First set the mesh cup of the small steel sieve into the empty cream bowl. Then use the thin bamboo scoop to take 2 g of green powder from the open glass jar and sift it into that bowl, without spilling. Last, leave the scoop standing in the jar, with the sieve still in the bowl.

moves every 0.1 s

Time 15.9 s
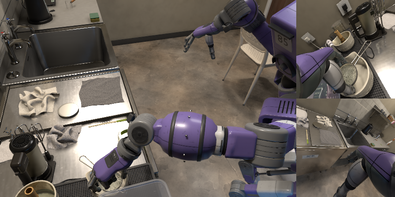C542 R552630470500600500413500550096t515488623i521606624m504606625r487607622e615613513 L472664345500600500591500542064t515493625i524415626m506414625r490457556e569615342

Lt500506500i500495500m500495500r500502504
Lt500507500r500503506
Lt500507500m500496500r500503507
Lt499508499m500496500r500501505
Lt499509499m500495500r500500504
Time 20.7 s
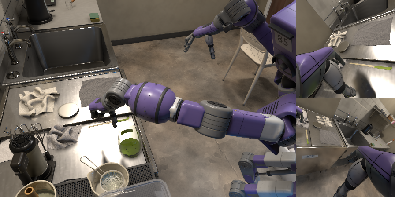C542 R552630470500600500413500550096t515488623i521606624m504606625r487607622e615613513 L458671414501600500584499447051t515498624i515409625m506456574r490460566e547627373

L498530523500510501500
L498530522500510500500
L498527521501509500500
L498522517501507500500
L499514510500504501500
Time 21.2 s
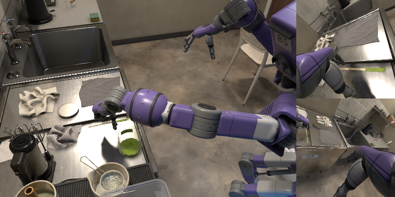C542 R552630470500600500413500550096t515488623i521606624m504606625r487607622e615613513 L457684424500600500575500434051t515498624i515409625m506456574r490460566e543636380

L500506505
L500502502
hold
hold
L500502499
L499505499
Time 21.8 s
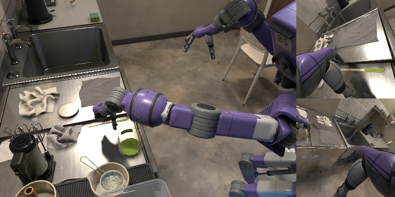C542 R552630470500600500413500550096t515488623i521606624m504606625r487607622e615613513 L457686425500600500575500434051t515498624i515409625m506456574r490460566e543637381

L498509499
L498510500
L499511501
L500511500
L500510500
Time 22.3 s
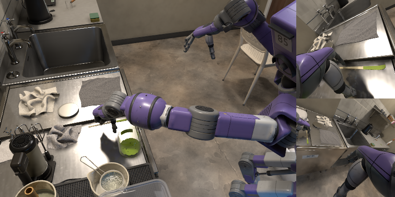C542 R552630470500600500413500550096t515488623i521606624m504606625r487607622e615613513 L457691425500600500575500434051t515498624i515409625m506456574r490460566e542639381

L500509500
L500507500
hold
L500505500
hold
Li500499501
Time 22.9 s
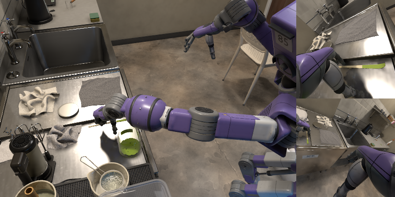C542 R553630470500600500413500550096t515488623i521606624m504606625r487607622e615613513 L457692425500600500575500434051t515498624i515409625m506456574r490460566e542640381

hold
Lt500498499i500503497
L500504499500501499500t500493494i500509487
L500503498t500493493i500507491
L500501496500501500500t500494493i500503492
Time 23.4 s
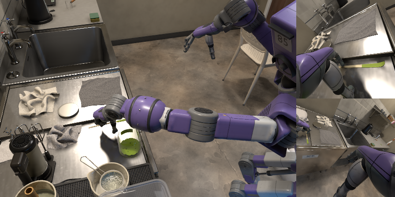C542 R552630470500600500413500550096t515488623i521606624m504606625r487607622e615613513 L457693424500600500574500433040t515492618i515417616m506456574r490460566e542641381

L500498493500502501500t500495492i500501497
L501497490501503501500t500496499i500503499m500500499r500500499
L501499488501504501500t500498497i500500499m500500499r501500500
L502500486501504501500m501500500r501500500
L504500487501505501500m500500501r500500501
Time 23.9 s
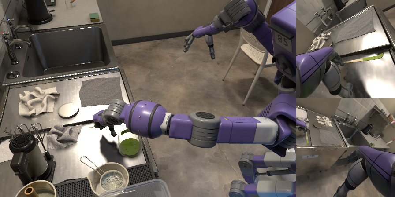C542 R552630470500600500413500550096t515488623i521606624m504606625r487607622e615613513 L457693419499600501570502429036t515488613i515418613m507456574r491460566e542641376

L504500487501504501500t500500499r499500500
L504500489501504500500
L503500492500503500500
L502500495500502500500
L502500498
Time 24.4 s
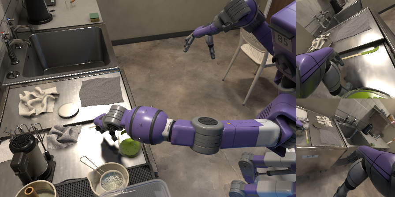C542 R552630470500600500413500550096t515488623i521606624m504606625r487607622e615613513 L459693414498600502566503425036t515488612i515418613m506456575r490460566e543641370

L501500499
hold
hold
L499498500t500498496i501503496
L498496501t501492494i502508495
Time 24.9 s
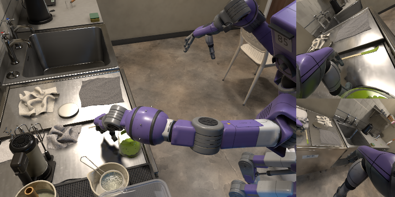C542 R552630470500600500413500550096t515488623i521606624m504606625r487607622e615613513 L459692414498600502566503425033t515486610i515420610m506456575r490460566e543641370

L497494502t502489495i502512496
L496495503499500501500t502489498i502510499
L494497502499499503500t501490500i500505500
L493500501498499503500i501505500
L493502501498498503500t499505500i500502499m500500499
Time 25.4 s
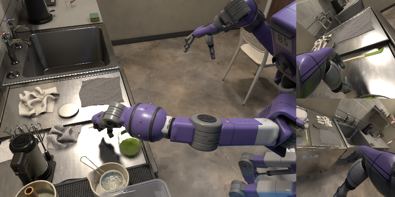C542 R553630470500600500413500550096t515488623i521606624m504606625r487607622e615613513 L456690415495600500567504426012t517472607i518433608m506456575r490460566e543641373

L493504502497498503500t500504499i501505498m500500497r500500498
L493504502498499504500t500500499i500502500m500500499r501500500
L493504501498499504500t501497500m500500501r500500501
L494503500t501496500r500500501
L496502501499499501500t500499500i500502500
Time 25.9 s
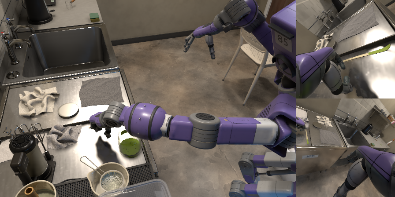C542 R552630470500600500413500550096t515488623i521606624m504606625r487607622e615613513 L452692415490599497568505427012t518472606i518435608m506457574r490460566e542642375

Lt500497499i501505499m500500498r500500498
Lt499500500i500501500m500500501r501500500
Lt500499500i499498500m500500501r500500501
Lr500500501
Lt500502500i499496500
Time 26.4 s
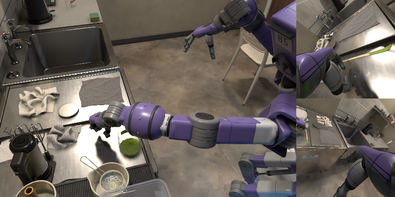C542 R552630470500600500413500550096t515488623i521606624m504606625r487607622e615613513 L452692416489599497569505427010t517471606i518435608m506457574r490460566e542642376

L500499500t499508501i499492500
L501497501500499500500t498511502i498487500
L501495503500497499500t498513507i498484508
L501493505500496498500t498515513i498483516
L500492506500496498500t499516515i499487515
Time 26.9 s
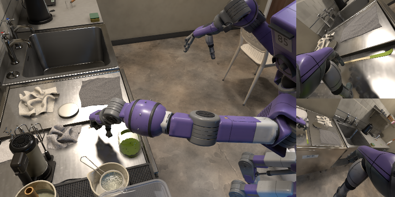C542 R552630470500600500413500550096t515488623i521606624m504606625r487607622e615613513 L453690417491600496571504430041t515490617i514412621m506457574r490460566e542640377

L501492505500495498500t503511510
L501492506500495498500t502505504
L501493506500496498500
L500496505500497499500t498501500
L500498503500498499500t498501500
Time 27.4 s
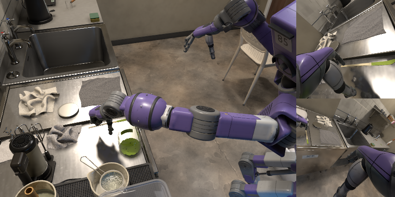C542 R552630470500600500413500550096t515488623i521606624m504606625r487607622e615613513 L453687420494600496576502435051t516498624i514409625m506457574r490460566e542638380

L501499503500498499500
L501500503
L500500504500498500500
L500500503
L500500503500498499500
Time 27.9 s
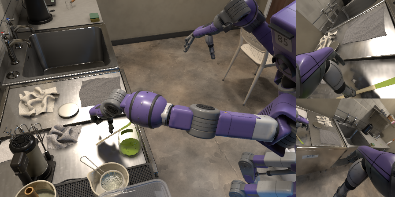C542 R552630470500600500413500550096t515488623i521606624m504606625r487607622e615613513 L453687421495600496578501438051t515499624i514409625m506457574r490460566e542638381

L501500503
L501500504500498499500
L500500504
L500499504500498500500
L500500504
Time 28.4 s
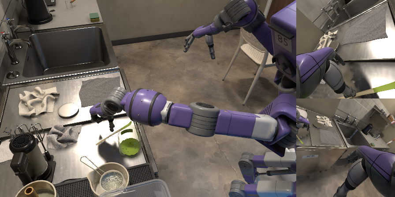C542 R552630470500600500413500550096t515488623i521606624m504606625r487607622e615613513 L454687423497600496580500440051t515499624i514409625m506457574r490460566e542637383

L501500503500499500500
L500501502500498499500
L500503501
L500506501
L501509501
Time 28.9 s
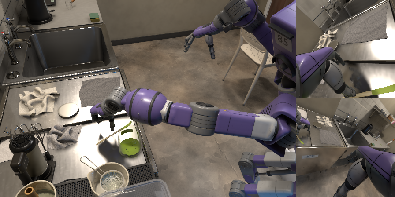C542 R552630470500600500413500550096t515488623i521606624m504606625r487607622e615613513 L454688424498600496581499442051t515499624i514409625m506457574r490460566e542637384

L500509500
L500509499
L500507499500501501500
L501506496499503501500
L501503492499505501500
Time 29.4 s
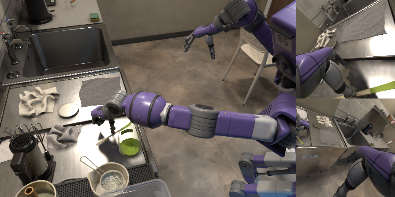C542 R553630470500600500413500550096t515488623i521606624m504606625r487607622e615613513 L454691423496600495580500440051t515499624i514409625m506457574r490460566e542639382

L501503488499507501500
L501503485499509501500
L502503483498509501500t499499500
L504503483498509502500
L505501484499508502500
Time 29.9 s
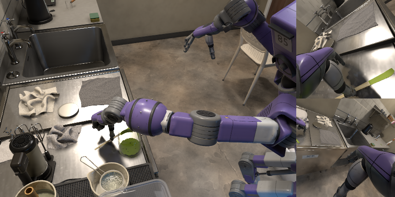C542 R552630470500600500413500550096t515488623i521606624m504606625r487607622e615613513 L455692416493600493570500429050t515497624i514409625m506457574r490460566e542639376

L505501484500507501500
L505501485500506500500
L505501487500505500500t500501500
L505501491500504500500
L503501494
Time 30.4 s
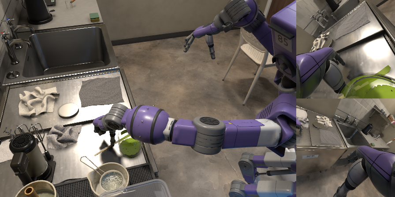C542 R553630470500600500413500550096t515488623i521606624m504606625r487607622e615613513 L458692410492599493564499423050t515497624i514409625m506457574r490460566e544639369

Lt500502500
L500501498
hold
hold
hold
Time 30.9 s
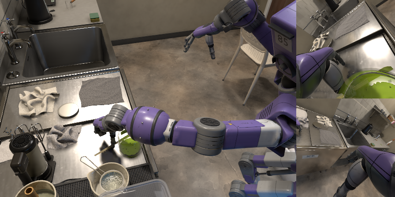C542 R553630470500600500413500550096t515488623i521606624m504606625r487607622e615613513 L458692409492599493564499423052t515499624i514409625m506457574r490460566e544639368

L500499501i500501500
L500496500i500507492
L500493500i501512483
L500491499i501511484
L500493497i501509491
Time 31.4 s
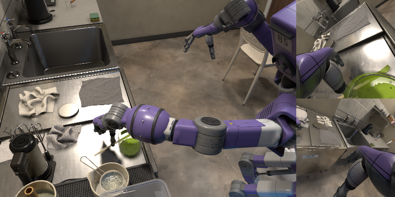C542 R552630470500600500413500550096t515488623i521606624m504606625r487607622e615613513 L458689409492599493564500423045t515499624i516423609m506457574r490460566e544639368

L499496494i501510498
L499499492501501501500i501510499
L499500491t500494499i500501499
L499501490t500487495i500502499m500500498r500500498
L499502490500500501500t500494493i500504500m500500499r499500500
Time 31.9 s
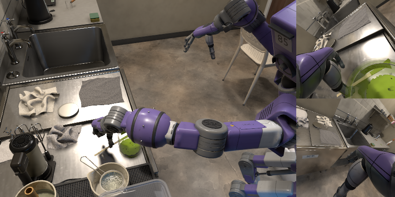C542 R553630470500600500413500550096t515488623i521606624m504606625r487607622e615613513 L457689404491599494563501422032t515490622i517431607m506456573r490460565e545639366

L499503490501500501500t501494487m500500501r500500501
L500502490501500501500t501491486m500500501r500500501
L500502489501500501500t501490490i500501500
L499502490t501491495
L499502490500501501500t501491499
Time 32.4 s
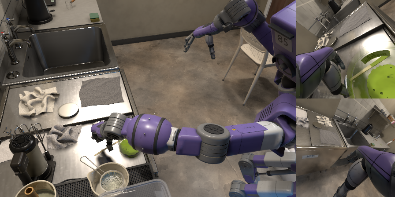C542 R553630470500600500413500550096t515488623i521606624m504606625r487607622e615613513 L457690400489599495563503422017t517478607i517435608m506457574r490460566e546640362

L499503490500501501500t500499500i500502500
L499503490501500501500t500500499i501504499m500500498r500500498
L499503491501500501500t500498500i500501500m500499500r500500499
L499503494t501496500i500499500m500500501r500500501
L500503496t501496500r500500501
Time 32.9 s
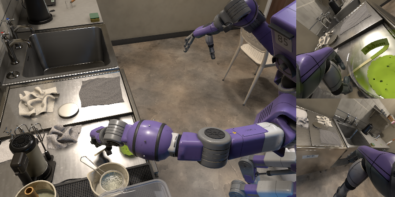C542 R552630470500600500413500550096t515488623i521606624m504606625r487607622e615613513 L456692395488599496562505422012t517473607i518436608m506456574r490460566e546642359

Lt500499499i500501499
L500501499t500498499i500504499m500500498r500500498
Lt500499500i500499500m500499500r501500500
Lm500500501r500500501
Lm500500501r500500501
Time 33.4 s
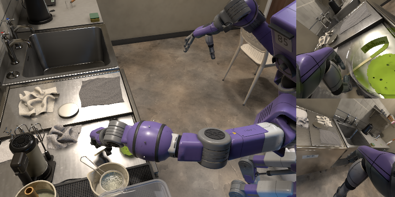C542 R552630470500600500413500550096t515488623i521606624m504606625r487607622e615613513 L456692395488599496562505422010t517471606i518435607m506457574r490460566e547642359

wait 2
L500502501
L500503501
L499506500501500499500
L499508500502499498500
L498510500502499497500
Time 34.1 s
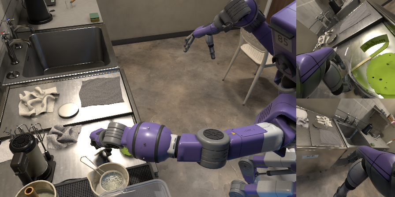C542 R553630470500600500413500550096t515488623i521606624m504606625r487607622e615613513 L456694395489599498562505422010t517471606i518435607m506457574r490460566e546643360

L498509501
L499508501501500499500
L500505500501500499500
hold
L500502500t500500501
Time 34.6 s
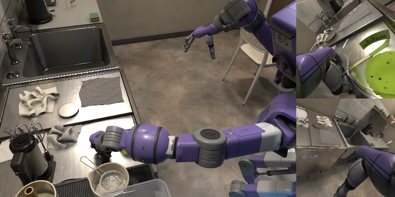C542 R553630470500600500413500550096t515488623i521606624m504606625r487607622e615613513 L456697395492600499563505422010t517470605i518435607m506457574r490460566e545645362

hold
hold
Lt500496501i500504501
hold
Li500505500
Lt501498500i501505500
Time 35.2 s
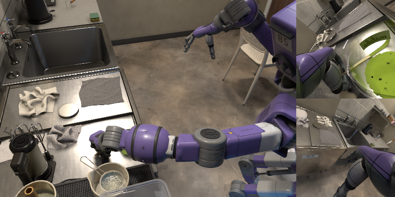C542 R553630470500600500413500550096t515488623i521606624m504606625r487607622e615613513 L456697396492600499563505422004t517467606i518440608m506457574r490460566e545645362

Li501505500
Lt500498500i500505500
Lt500498500i500505500
Lt500497500i500504500
Li500504500
Lt500501500i500501500
Lt501498498i501503498m500500498r500500498
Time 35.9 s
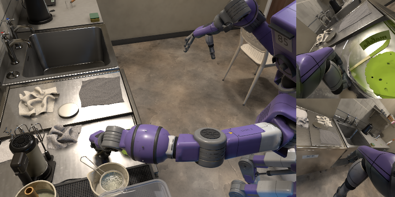C542 R553630470500600500413500550096t515488623i521606624m504606625r487607622e615613513 L456697396492600500563505422000t517464606i519446608m506457574r490460566e545645362

Lm500500497r500500497
Lt500496499i500504499m500500497r500500497
Lm500500497r500500497
Lm500500497
Li501503498m500500497r500499498
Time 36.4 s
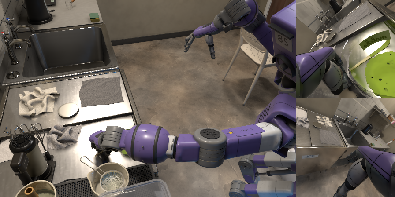C542 R553630470500600500413500550096t515488623i521606624m504606625r487607622e615613513 L456697396492600500563505422000t517464606i519447608m506456568r490459561e545645362

hold
hold
L500500500500499500500
L500497500
L499494500500498500500
L500490499500498500500
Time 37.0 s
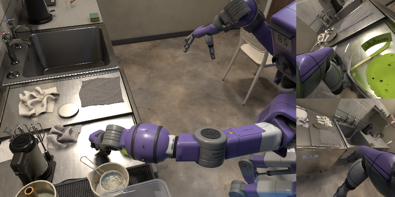C542 R552630470500600500413500550096t515488623i521606624m504606625r487607622e615613513 L456695396492600499565505424000t517464606i519446608m506457568r490459561e545645362

L500488500500497500500
L500485500500496500500
L500481500500495500500t501496498i501505498m500499499r500499498
L500475500500494500500
L500470500500493500500t501494497i501506497m500499497r500499497
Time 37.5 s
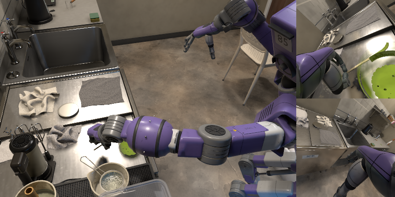C542 R552630470500600500413500550096t515488623i521606624m504606625r487607622e615613513 L456685395492600499571505429000t518463606i520447608m506456567r490458559e546640361

L500466501499492500500
L500463501500492500500i500507495m500500497r500499498
L500464500500492500500
L500467499500492500500
L500472500499493500500
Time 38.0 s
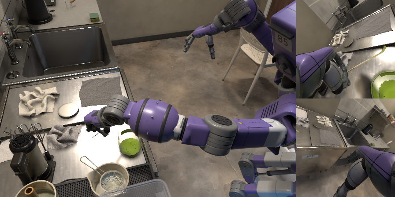C542 R552630470500600500413500550096t515488623i521606624m504606625r487607622e615613513 L456668395492600498580505440000t518462605i519447609m507455563r490457556e548631362

L500480501500495500500
L500489500
hold
hold
Lt500496500r500500499
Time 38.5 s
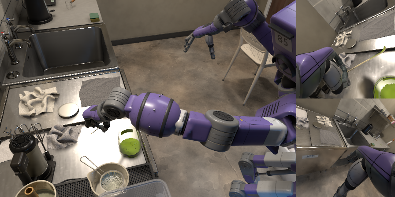C542 R552630470500600500413500550096t515488623i521606624m504606625r487607622e615613513 L456664395492600497582505443000t518462605i519447609m507456563r490457556e549628364

hold
L500497499499500502500
L500493498497502504500
L502484496495504509500
L505475495492507514500
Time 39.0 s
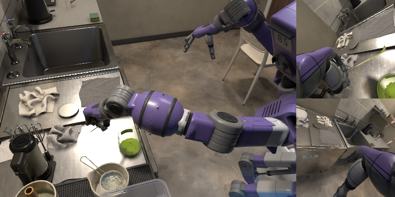C542 R552630470500600500413500550096t515488623i521606624m504606625r487607622e615613513 L456659394483598493579509439000t518461605i519447609m507456563r490457556e550626361

L508467493489508518500
L510464492488509520500t500497499i502508494
L512465493487510521500e524488471
L514468493487510522500
L516474493487510522500
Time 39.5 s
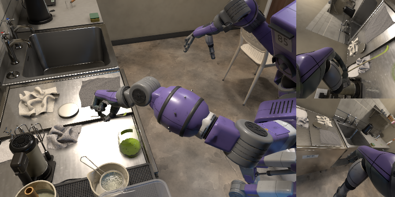C542 R553630470500600500413500550096t515488623i521606624m504606625r487607622e615613513 L460641390447582478562520424000t518461605i520447609m506456563r490457556e561620346

L517483494487510521500
L519490494487510521500
L521495495487510521500
L522499495488510521500
L522501496488509520500t500498500i501509493
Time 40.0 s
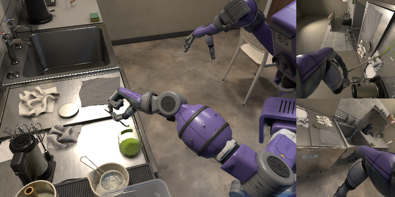C542 R553630470500600500413500550096t515488623i521606624m504606625r487607622e615613513 L470636387417550476539521410000t518461605i520447609m506456563r490457556e571632330

L518502496490507516500
L513502497493505511500
L507502498496503507500
L503501499
hold
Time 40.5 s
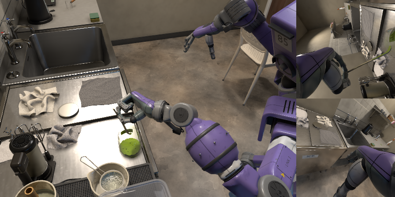C542 R552630470500600500413500550096t515488623i521606624m504606625r487607622e615613513 L474636386409534478530518406000t518462606i520447609m506456563r490457556e573647324

hold
hold
L500502500500498501500
L501505501501496503500
L503510502501495505500
L503516502501494506500
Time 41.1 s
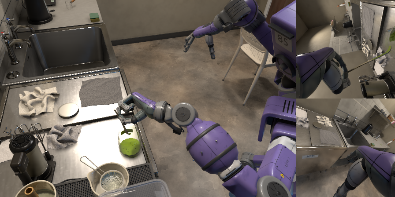C542 R552630470500600500413500550096t515488623i521606624m504606625r487607622e615613513 L475638386409531474533520408000t518462606i520447609m506456563r490457556e573648324

L503522503499495506500
L503527504497497505500
L503530504496499504500
L502530503496500502500
L501528502497500501500
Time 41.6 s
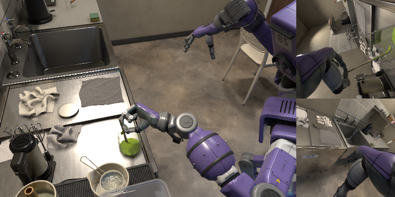C542 R552630470500600500413500550096t515488623i521606624m504606625r487607622e615613513 L476651388408523468536519409000t518462606i520447609m506456563r490457556e574656323

L501523502
L500519501501500499500
L500514499504500498500
L499510498507500497500
L498508497509500496500
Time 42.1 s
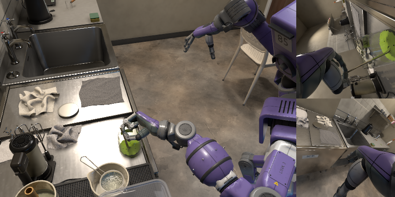C542 R552630470500600500413500550096t515488623i521606624m504606625r487607622e615613513 L476660388408526469537522410000t518462606i520447609m506456563r490457556e575660322

L498506497510500495500
L498506496511500494500
L499506497511500494500
L499506498510500495500
L499506499509500496500
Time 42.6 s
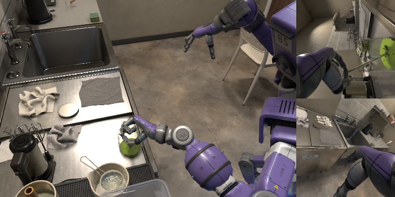C542 R552630470500600500413500550096t515488623i521606624m504606625r487607622e615613513 L476664387412539475539534415000t518462606i520447609m506456563r490457556e576664322

L499506499509500496500
L499505498509500495500
L499503497509500495500
L498499496509500496500
L497496494509500496500
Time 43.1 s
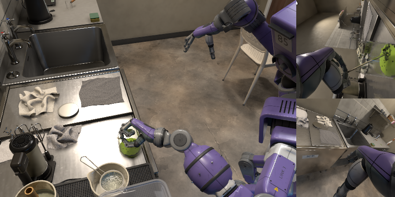C542 R552630470500600500413500550096t515488623i521606624m504606625r487607622e615613513 L475666386415550482542544421000t518462606i520447609m506456563r490457556e577667322

L496494493508500496500
L497493493508500496500
L497490493508500496500
L496486492507500496500
L496482493505500497500
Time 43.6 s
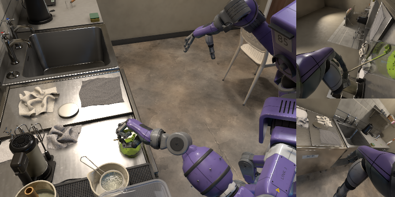C542 R552630470500600500413500550096t515488623i521606624m504606625r487607622e615613513 L473662382419558490546552428000t518462606i520447609m506456563r490457556e577666322

L498479495504500498500
L499476497
L499475498
L499480498
L499487498
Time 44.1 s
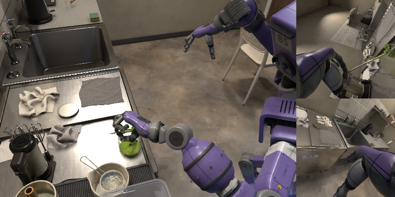C542 R552630470500600500413500550096t515488623i521606624m504606625r487607622e615613513 L473651381420560492547554430000t518462606i520447609m506456563r490457556e576660322

hold
L500498500
hold
hold
L499496498
L498491494
